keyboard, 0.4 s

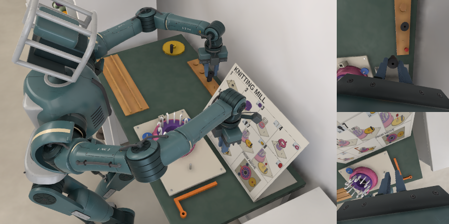R 175 921 678, 0 100 0, 29 0 -96, 14. L 175 992 1109, 1 100 0, 99 -1 12, 28. Base. Camera 1143, 0 74 67, 100 0 0

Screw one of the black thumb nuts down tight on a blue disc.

L> a44 r16 s73 e3 x26
